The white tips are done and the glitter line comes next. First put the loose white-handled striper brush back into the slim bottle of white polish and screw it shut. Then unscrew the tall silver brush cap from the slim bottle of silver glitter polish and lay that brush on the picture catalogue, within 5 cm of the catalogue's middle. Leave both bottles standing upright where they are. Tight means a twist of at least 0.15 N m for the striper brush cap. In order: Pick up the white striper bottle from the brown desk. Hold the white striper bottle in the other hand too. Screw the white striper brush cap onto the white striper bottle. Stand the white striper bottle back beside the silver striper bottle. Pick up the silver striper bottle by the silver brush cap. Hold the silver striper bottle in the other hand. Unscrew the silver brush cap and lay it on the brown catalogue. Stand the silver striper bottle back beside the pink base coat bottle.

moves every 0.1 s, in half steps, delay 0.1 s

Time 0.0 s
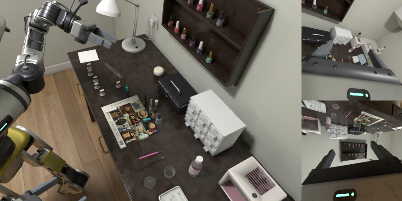C549 R453653300554543573416522549110e384681228 L474606407592535483500458409110e383624462

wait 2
L504496501499500498500
L508490502495498494500
L513484506494496492500
L519478508491496489500
L522470509488496484500
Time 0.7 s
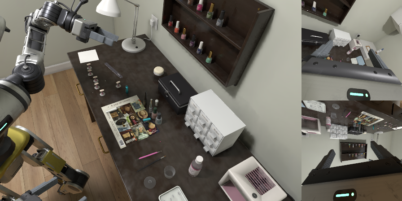C549 R453653300554543573416522549110e384681228 L477603408594529484499454411110e384625463

L524462509487496480500
L526458512486496477500
L530454513485496475500
L530448513483498472500
L528444510484500470500e513506504
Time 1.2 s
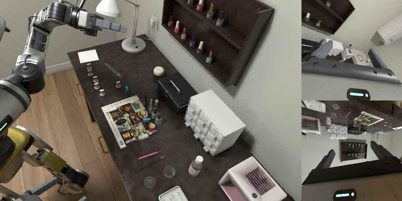C549 R453653300554543573416522549110e384681228 L485591411599506484491443418110e388626463

L525444507482502468500e515502500
L524444505484504468500e516504503
L520446502487508467500e516506503
L518450497489512467500e516506503
L514456489491516468500e518506501
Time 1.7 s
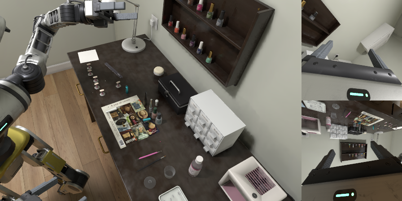C549 R453653300554543573416522549110e384681228 L491576412595475480468438428110e392627464

L512464481494520471500e522508502
L510476472500524473500e522510502
L508488465505526476500e523506500
L508504459509528484500e525510501
L510520453514530489500e525510501
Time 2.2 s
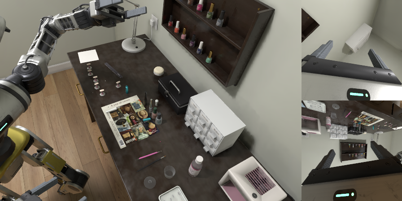C549 R453653300554543573416522549110e384681228 L493572404580456459440449438110e398629464

L510538447520532496500
L515558444524532503500
L516574446528530510500e527508500
L519594451532526518500e525510499
L521616456536524525500e523506499
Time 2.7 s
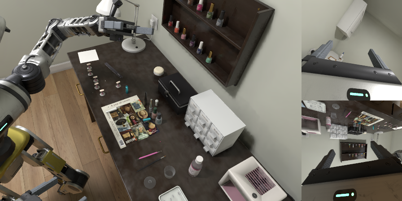C549 R453653300554543573416522549110e384681228 L497588389566472430426458447110e405632464

L522626467539520530500e521502498
L523632480540514533500e521502498
L524640495541508537500e524504497
L524644509543502540500e524504497
L520642523544496540500e521506498
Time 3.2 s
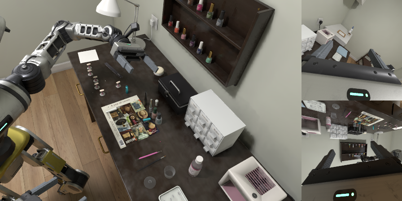C549 R453653300554543573416522549110e384681228 L503625385558521421434456439110e411633463

L519636535543490540500e521506498
L517628547541484539500e521506498
L514620558541480537500e518504495
L510608565540478533500e520502497
L507594567537476530500e516502496
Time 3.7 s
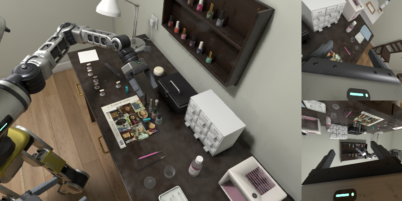C549 R453653300554543573416522549110e384681228 L507655397553563443456463418110e415634462

L505580568534474525500e515502498
L502570570533476522500e516504496
L501556567530476517500
L501546561527476514500
L501534554524480511500
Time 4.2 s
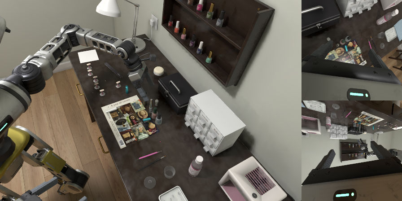C549 R453653300554543573416522549110e384681228 L508676416546586480485486402110e419635461

L499526546520482510500
L499520537517484507500
L500514529513488504500
L498510520510492503500
L499504510
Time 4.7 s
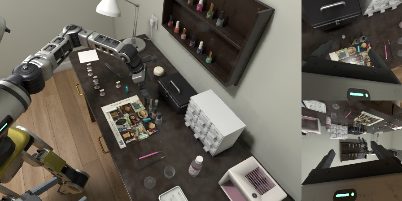C549 R453653300554543573416522549110e384681228 L508681426543590499498499400110e421635461

hold
L500500500
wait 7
Re495494494
Re486472475
Re477450458
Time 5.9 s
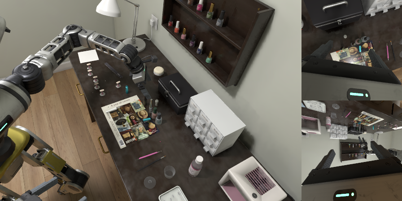C549 R453653300554543573416522549110e384681228 L508681426543590499498500400110e421635461

Re476440455
Re476438460
Re479440465
Re480440469
Re483442474
